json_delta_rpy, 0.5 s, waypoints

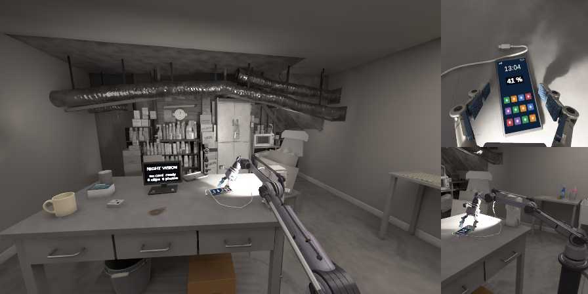R 590 -355 18, 39 42 -82, 73 -68 0, 94. Camera 54 404 465, 57 -80 -17, -82 -58 0

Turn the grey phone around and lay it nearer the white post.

{"arm": {"position": {"x": -8.1, "y": 3.8, "z": -0.2}, "rotation": {"roll": 0.0, "pitch": 0.0, "yaw": 1.3}, "grip": 0.74}}
